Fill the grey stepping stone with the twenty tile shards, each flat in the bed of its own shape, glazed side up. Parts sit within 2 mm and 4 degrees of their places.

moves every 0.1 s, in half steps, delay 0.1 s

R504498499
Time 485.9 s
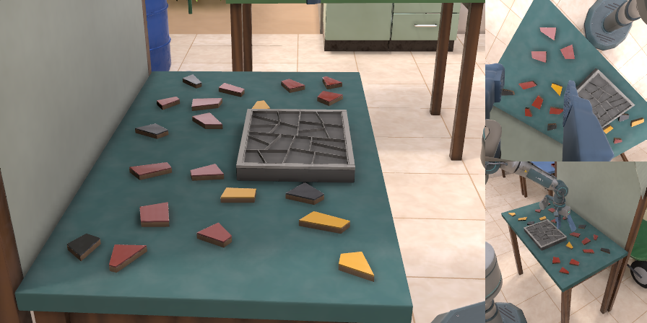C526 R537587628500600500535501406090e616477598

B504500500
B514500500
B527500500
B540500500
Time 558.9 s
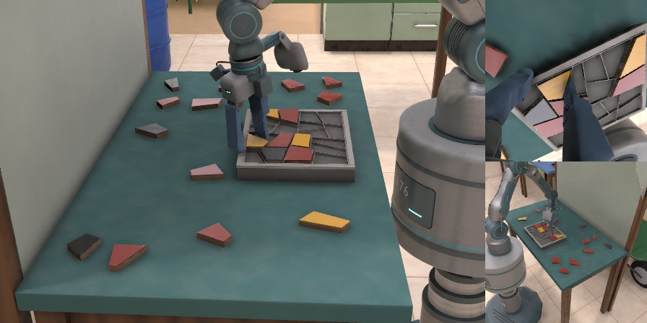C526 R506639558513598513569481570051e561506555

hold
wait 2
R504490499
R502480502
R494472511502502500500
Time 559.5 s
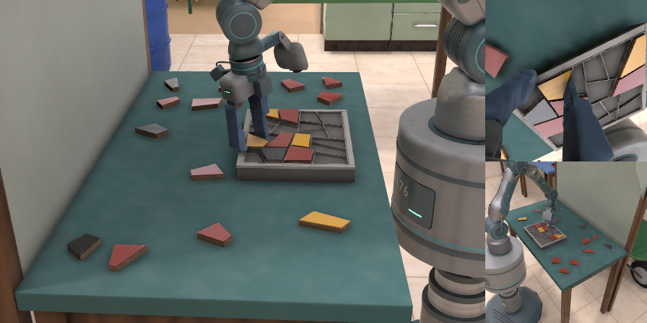C526 R506638558514598513569481570051e562505555

R485470526500504500508
R471478547500506500500
R459486568500508500500
R443494590500510500500
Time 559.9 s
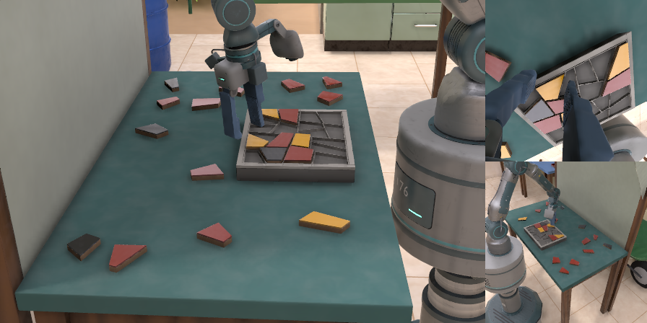C526 R501633565514598513571481567057e561506559

R433498606500512500500
R427498618500512502500
R423498621500512502500
R423498621502514502500
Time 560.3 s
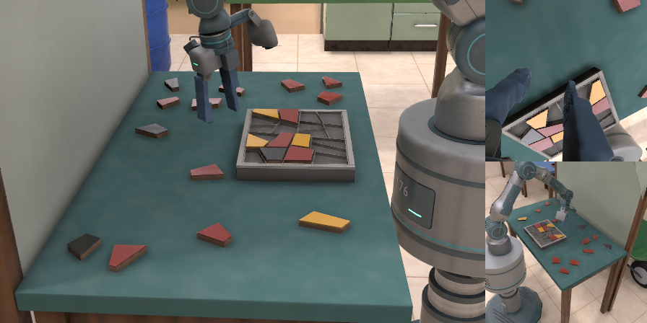C526 R487633587515598511577481561059e551514571

R423500621502514502500
R423500621502514502500
R425502618502514502500
R431514609503512503500
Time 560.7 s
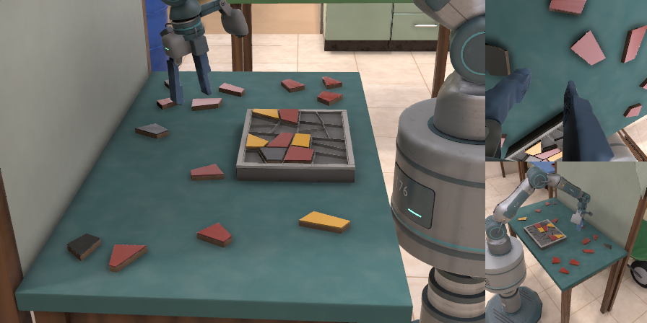C526 R471633613517598509583481553059e539528584

R441524596503510503500
R455532575502508502500
R466532552502506502500
R481528528
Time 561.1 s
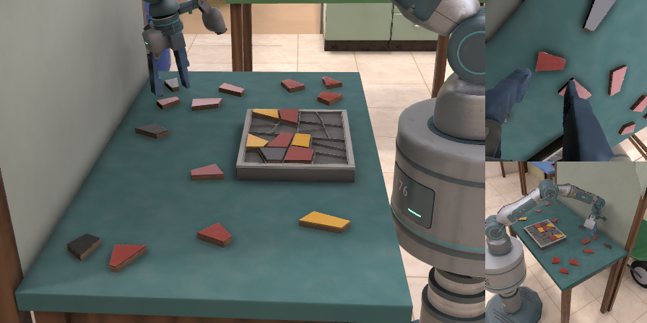C526 R459638631517598508586481547059e531545593

R492518512
R500508502500500502500
hold
R502498500
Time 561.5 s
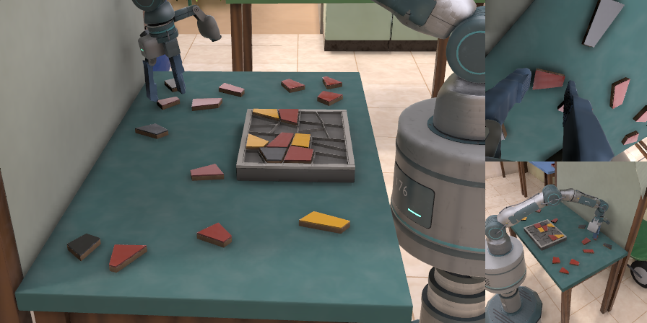C526 R457642634517598508587481546059e530548594

hold
hold
R502500498
R502504498
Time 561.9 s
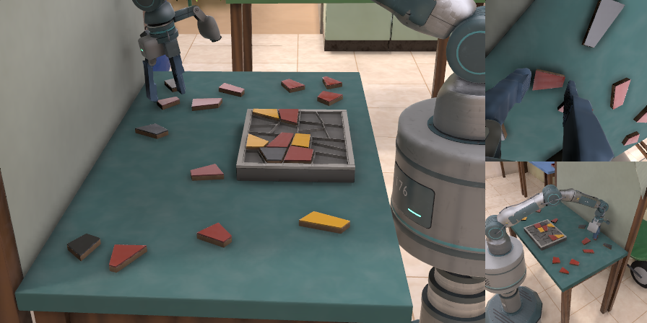C526 R457642634517598508587481546059e529548594

R502506500
R502506500
R502506500
R503506497
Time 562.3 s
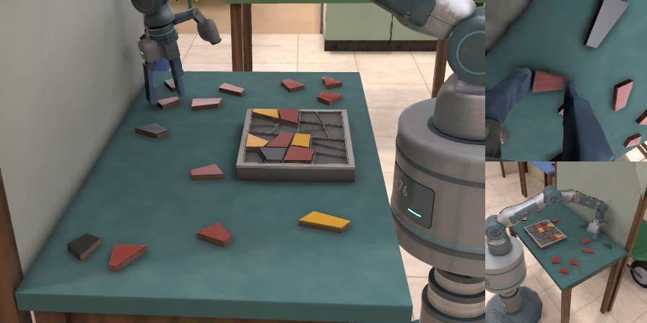C526 R457644634517598508587481546059e529549595

R503506497
R504504499
R502502500
R502500500
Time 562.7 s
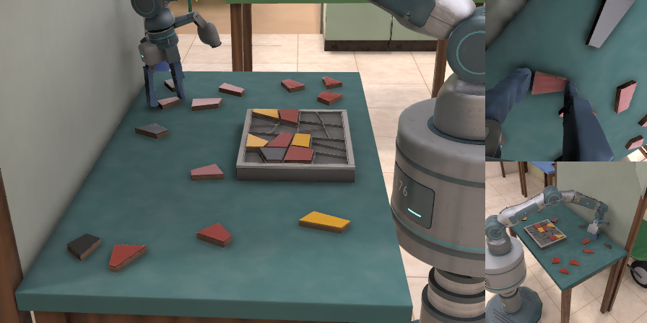C526 R457646634517598508587481546059e529550595

hold
R504498499500500500487
hold
hold
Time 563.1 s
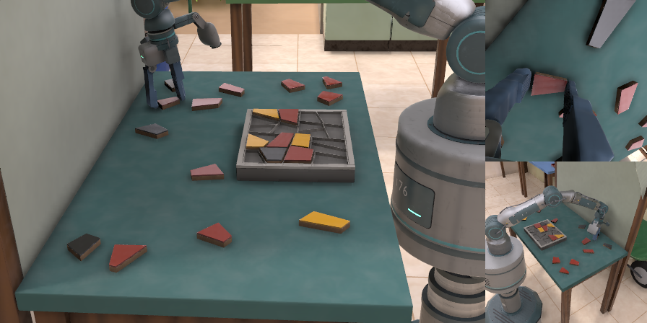C526 R457646634517598508587481546051e529550595

hold
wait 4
R503494497
hold
hold
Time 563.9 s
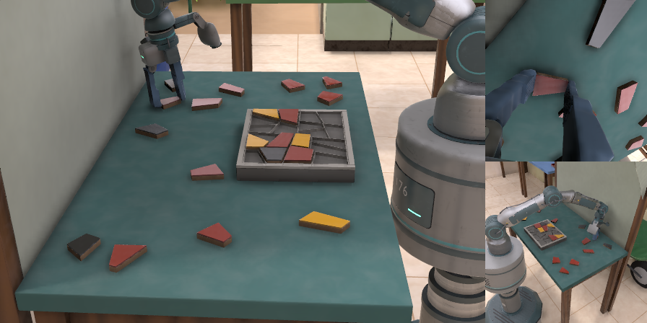C526 R457646634517598508587481546051e529550595

hold
R503486497
R507474492500498502500
R512456479500492502500
R521448465500488500500
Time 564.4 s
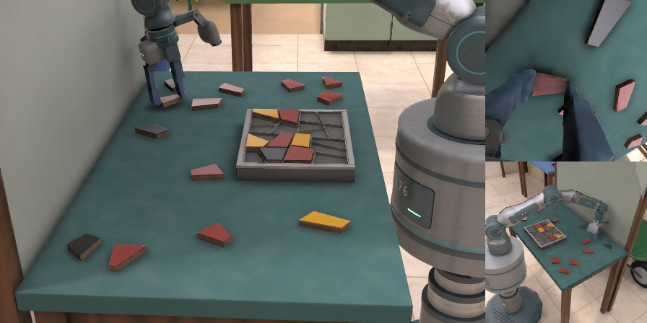C526 R457643633516598509586482547051e531545593

R531444444500482500500
R541450424500476500500
R551464405500470500500
R559480391500466498500
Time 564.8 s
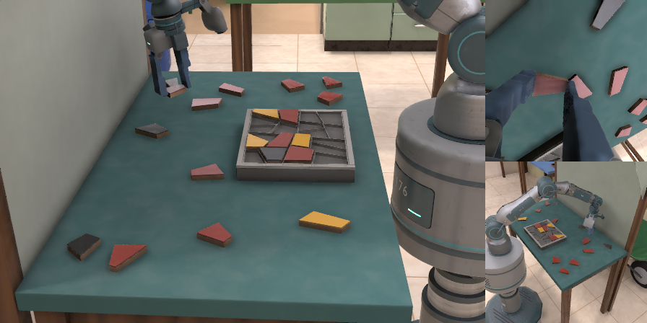C526 R464633620514598511578482559051e539529584

R561492385500462498500
R563496380500460498500
R565496380498462498500
R566496380498462498500
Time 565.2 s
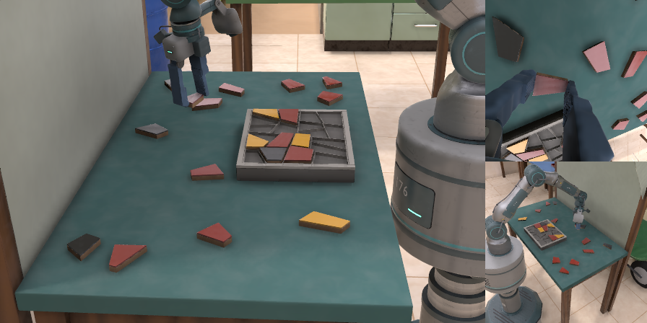C526 R476632596511598516559481579051e549515570

R565496380498462500500
R565496380498460500500
R563496380498462498500
R559496385500464498500
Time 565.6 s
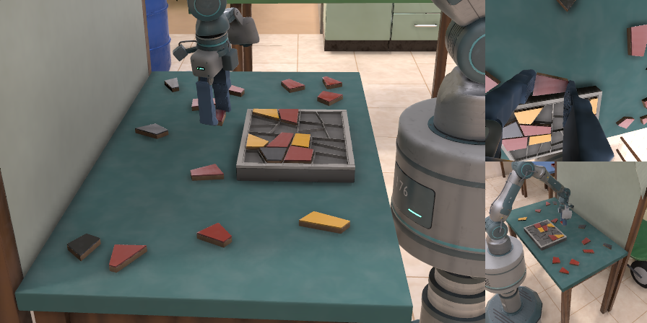C526 R490632571506598518534481592051e560507558

R554498399500468498500
R545502415498472500500
R535508435498478498500
R525512454498486498500
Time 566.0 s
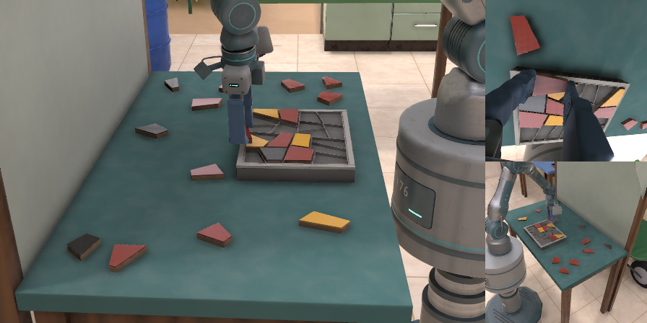C526 R500633551502598519513481597051e566504550

R513512473498492500500
R506510489
R503504497
R502500500
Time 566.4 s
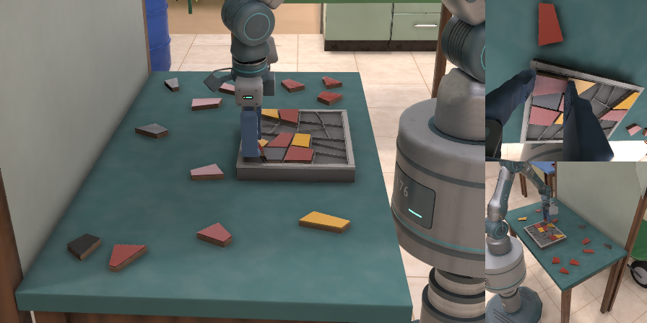C526 R502635546501598519508481598051e566504549

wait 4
R500498502
hold
hold
hold
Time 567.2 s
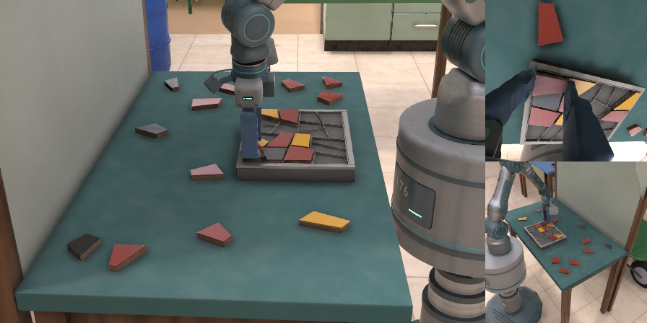C526 R502636547501598519508481598051e566504549

R502500500
R502506500500498500500
R502508500
R502510500
R502508502
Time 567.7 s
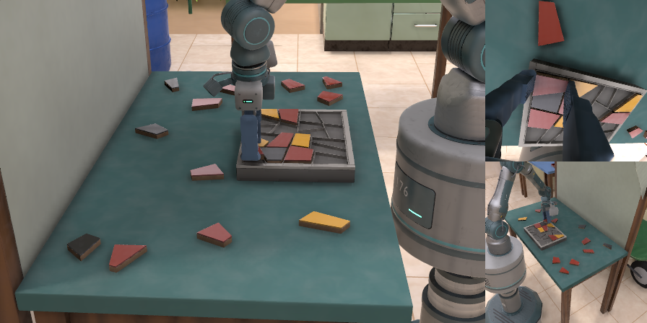C526 R502637546501598519507481598051e564505549

R502506502
R502502500
R502500500
hold
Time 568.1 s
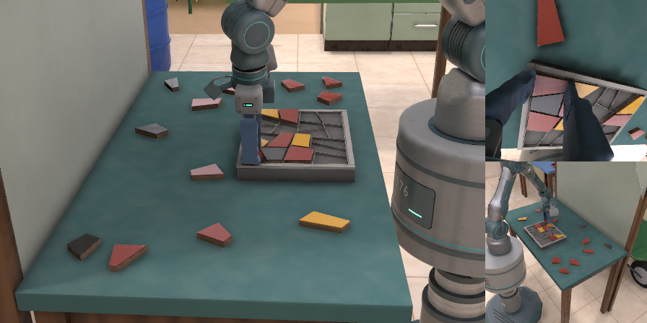C526 R502639547501598519507481598051e564505548

hold
R502498500500500500510
R502498500500500500505
hold
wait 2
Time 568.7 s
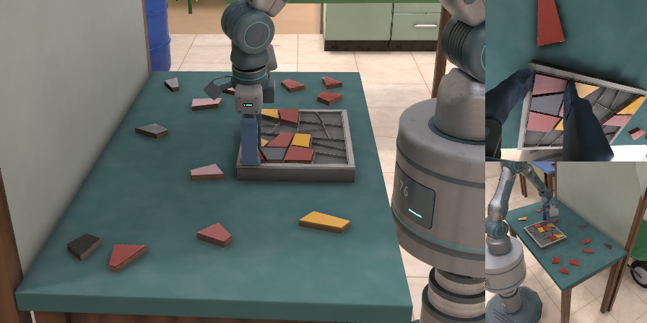C526 R502639547501598518507482598056e564505548

hold
R502490500
R502480500
R507470492500502500500
R514468479502504500486
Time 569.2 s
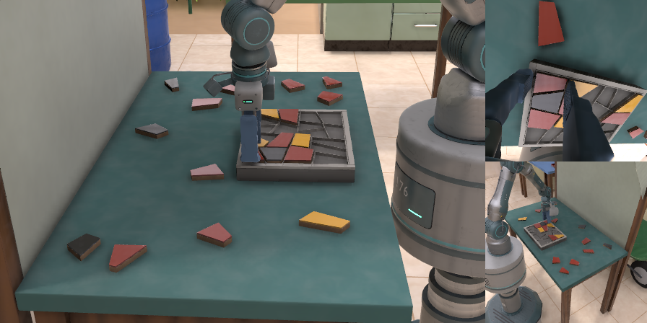C526 R502636546501598518507482598056e566504549

R530474447502508500500
R548484416504514499500
R563494391504520499500
R570502375504522499500
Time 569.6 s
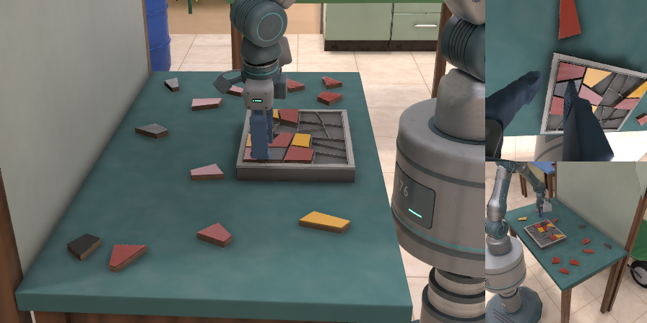C526 R511632530503598521517479596042e571502542

R573514370503522497500
R571526372503522497500
R562536389502520498500
R550536410502516498500
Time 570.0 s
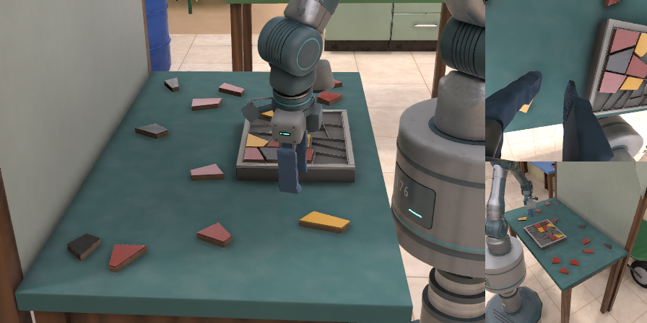C526 R525637505507597524531476592042e572505528

R534530446
R517522476498504498500
R505510495
hold
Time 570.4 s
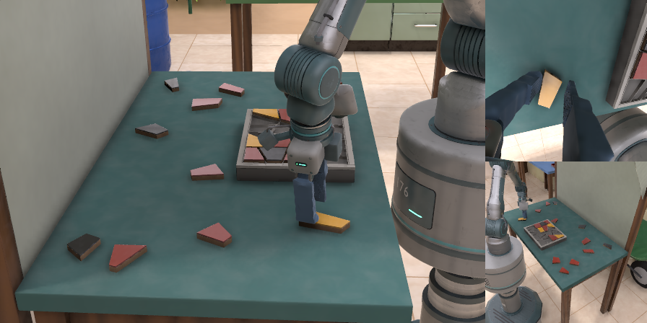C526 R529642497509597524535475590042e571508522

hold
hold
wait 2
R501498504
hold
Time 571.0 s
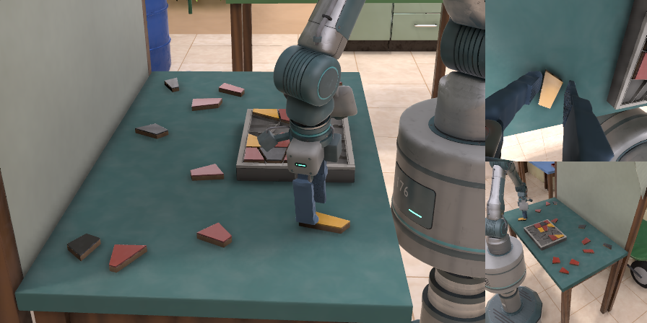C526 R529642497509597523534475591042e571508523

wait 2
R502500502
R506502499
R508504498
R506506499
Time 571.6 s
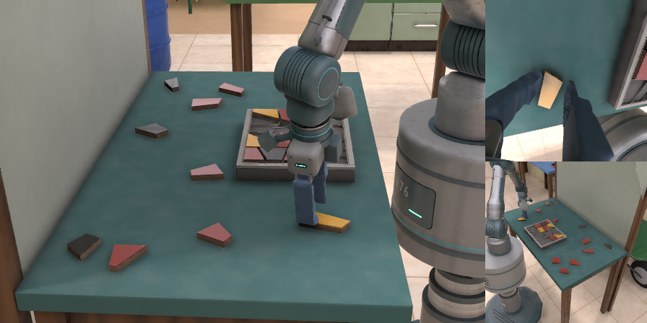C526 R529643497509597523535475591042e571509522

R504508501
R502508502
R500508502
R500508502
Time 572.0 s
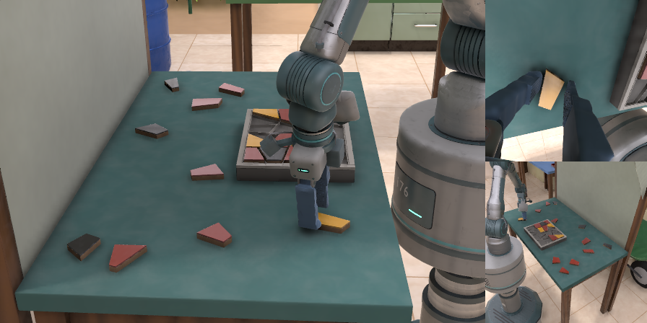C526 R530645496509597523534475591042e570510521

R502508502
R503504503
R501502504
R500500502
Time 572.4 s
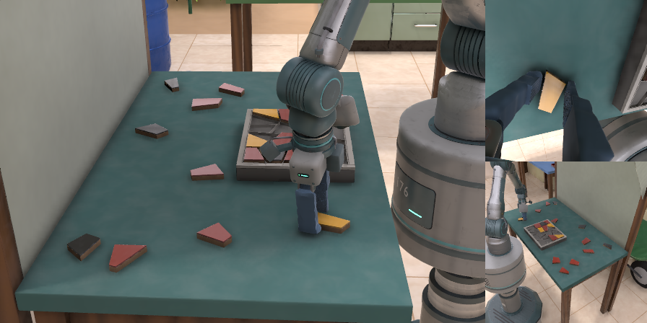C526 R530646496509597523534475591042e569510521

hold
R502496502500500500488
hold
R500498502
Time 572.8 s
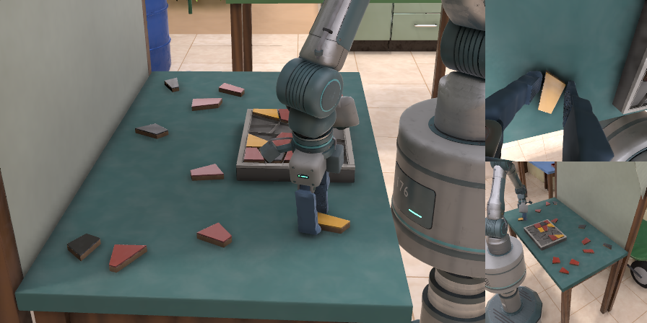C526 R530647496509597523534475591042e569510521

hold
R500498502
hold
R500498502500500500495
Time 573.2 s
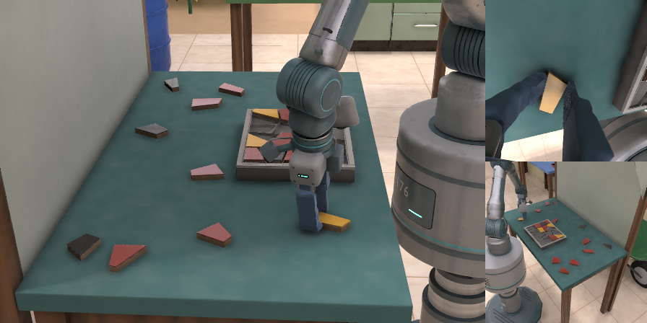C526 R530647496509597523534475591034e569510520

hold
hold
R503488505
R504474511500504500500
R508458529500512500500
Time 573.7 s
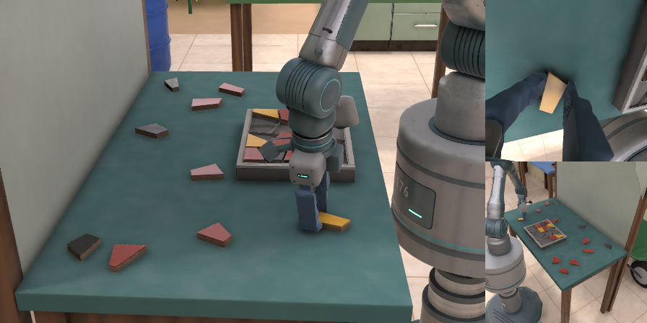C526 R530645497509597523535475590034e570509522

R513448550500520500500
R521444577500530500500
R527450600500540500500
R532466620500548500500
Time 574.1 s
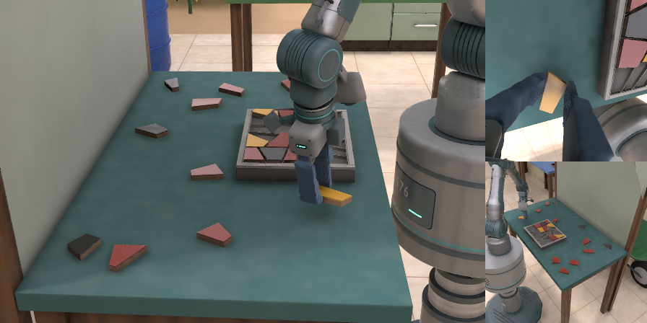C526 R533635509512597521550476583034e578501535

R534480630502552500500
R536490633502554498500
R536496631502554498500
R536498631502554500500
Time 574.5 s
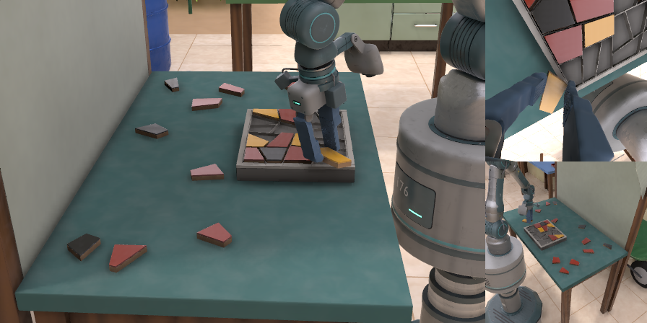C526 R540632535520597514577476559034e584496550

R534498632504554499500
R534500624504550499500
R530502610504544499500
R523508587504534499500
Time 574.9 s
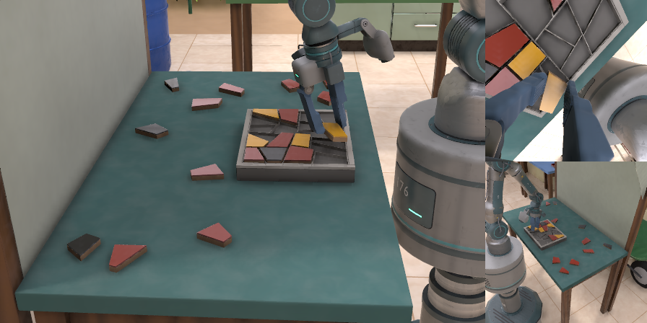C526 R547632561524597505593476527034e589494560

R516512564504526499500
R512514536504516499500
R508512517
R503506505
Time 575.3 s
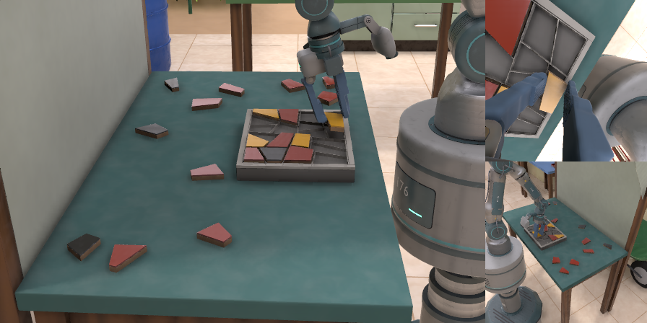C526 R550635573525597502596475510034e587495564

hold
hold
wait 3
R503498497
hold
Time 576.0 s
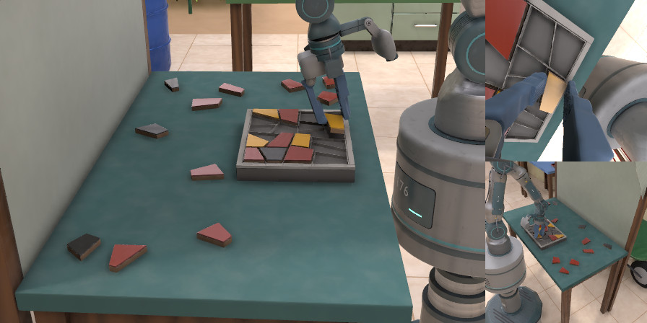C526 R550635573525597503596475511034e586495564

R502498498
hold
hold
hold
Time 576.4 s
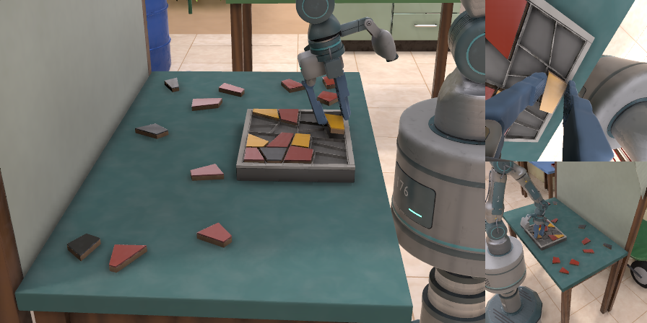C526 R550636573525597503596475511034e586495564

R502502500
R502508500
R502510502
R502508500
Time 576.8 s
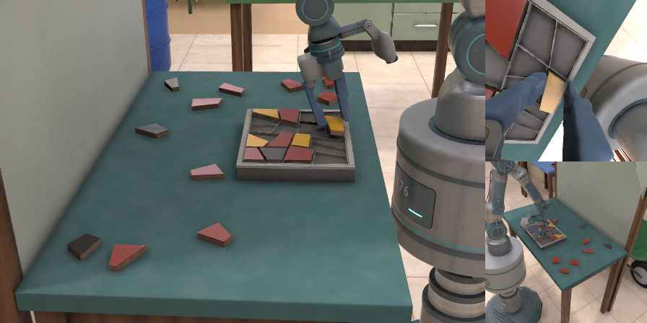C526 R550637573525597503596475511034e585495564

R502506500
R502506500
R502504500
R502502500
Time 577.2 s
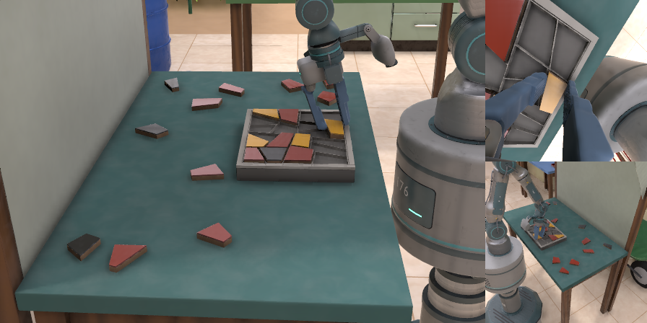C526 R550639573525597503596475511034e583496564

hold
hold
R502500500500500500510
R502500500500500500505
hold
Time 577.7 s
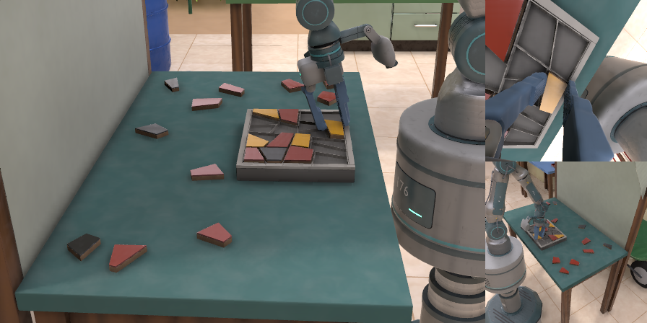C526 R550639573525597503596475511035e583496564

hold
hold
hold
R502492500
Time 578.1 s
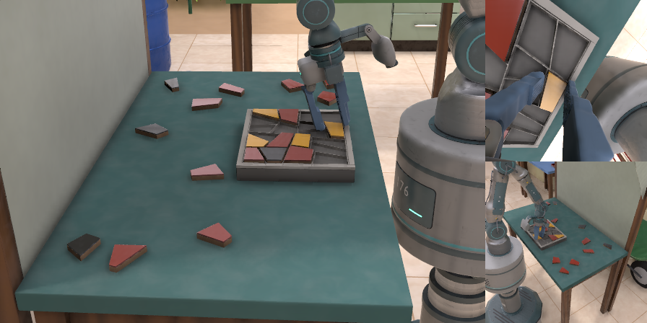C526 R550639573524597503596476511038e583496564

R500482500
R492472500500504500500
R478468501500510500523
R453474502500516500500
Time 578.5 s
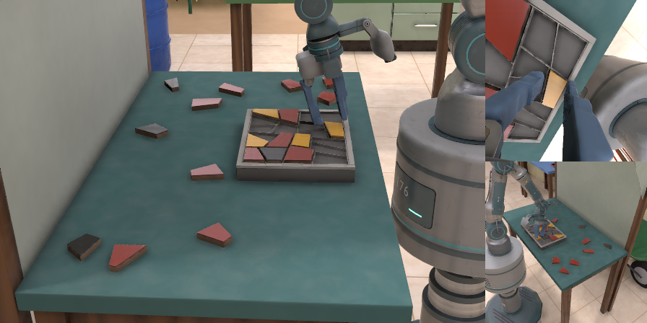C526 R547634573524597502597476507039e586495564

R429484505500524500500
R403492506500532502500
R385498508501538504500
R371500509501544504500
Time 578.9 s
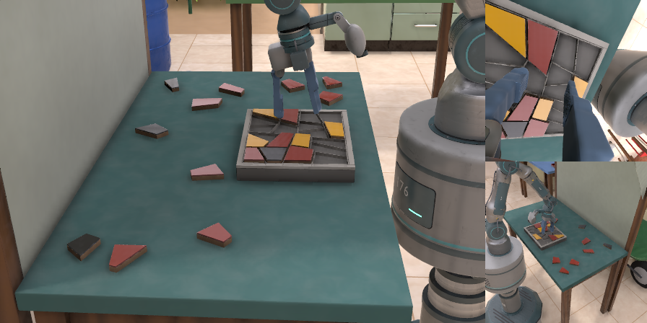C526 R528632575524597497596476486062e575499566

R363500509501548504500
R359498509501548504500
R359498509501548504500
R359498509501548506500
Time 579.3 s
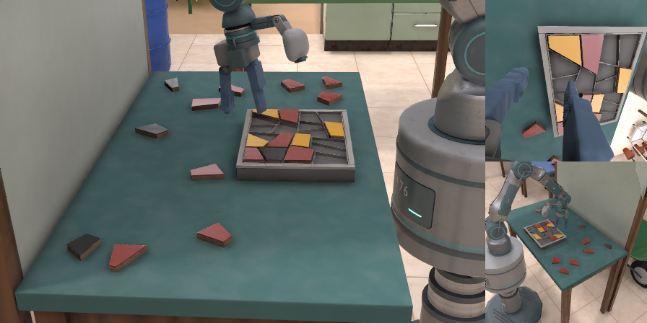C526 R499632577520597490586477454062e557509570

R359500509501548506500
R359502509503546505500
R363506509503544505500
R379516507503540505500
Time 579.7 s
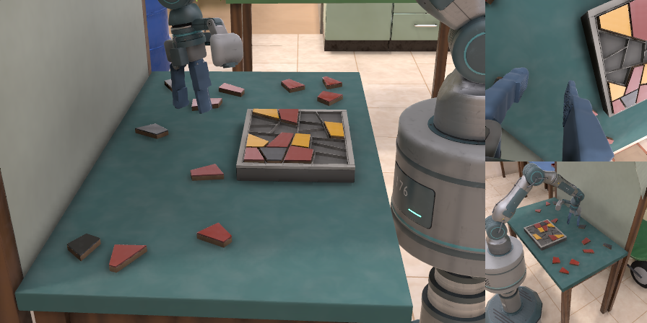C526 R469633579515598486566480428062e541523573

R397526506501536504500
R421534504501528504500
R444536504501520504500
R469528500501510504500
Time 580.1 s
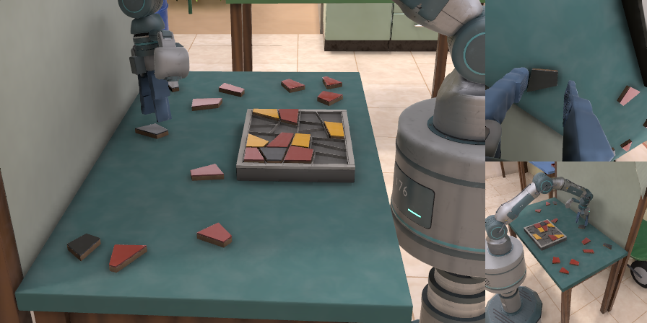C526 R451640580511598484550481415062e530538575

R488518501501504504500
R498508498
hold
hold
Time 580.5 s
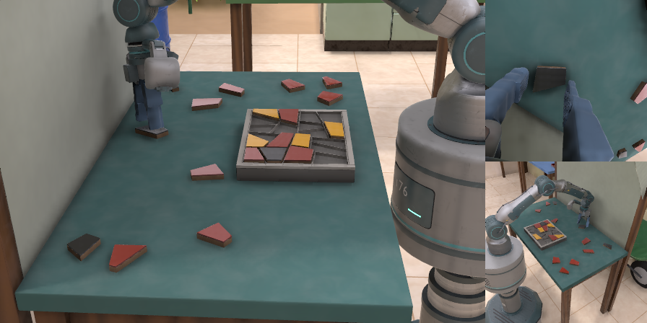C526 R449643580509598484549482415062e529540575

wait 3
R503498497
R503502495
R502504491
R501506494
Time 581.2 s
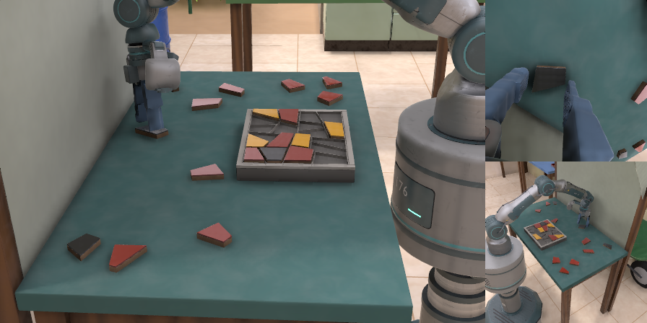C526 R449643580509598484549482415062e529540575

R502508498
R502508500
R504508499
R504504499
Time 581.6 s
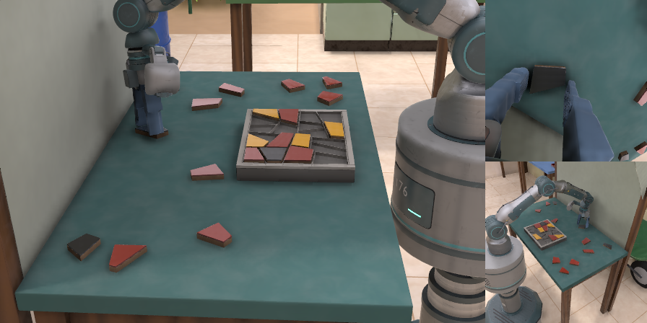C526 R449645579509598484549482415062e528541575

R502502500
hold
hold
R504496499500500500488
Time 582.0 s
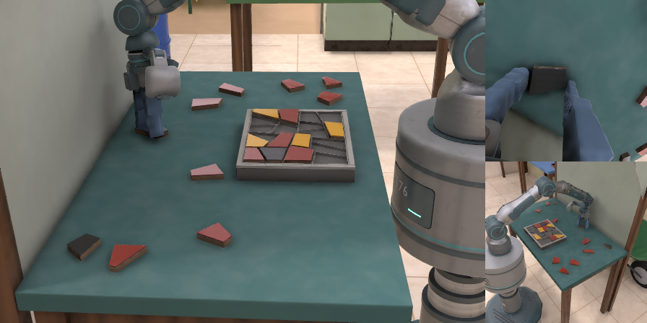C526 R449646579509598484549482415062e528541575

hold
hold
hold
hold
R502496498
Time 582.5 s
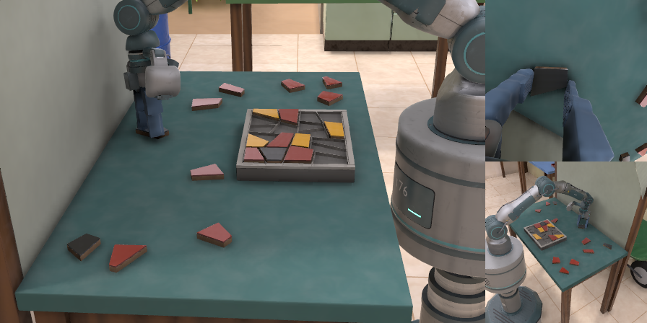C526 R449646579509598484549482415054e528541575

R502496498500500500495
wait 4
R504496499
hold
hold
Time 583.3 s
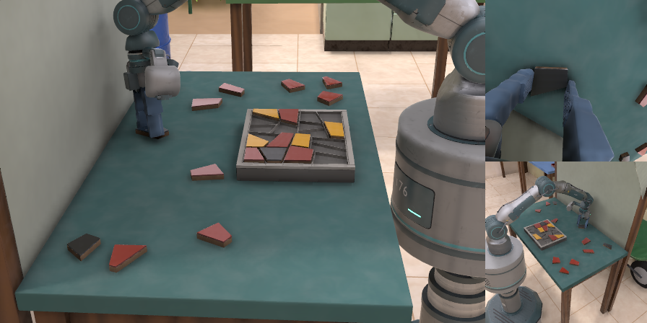C526 R449646579509598484549481415054e528541575

hold
R504484499500498500500
R510472500500494500500
R528456504500482502500
R548450506500468500500
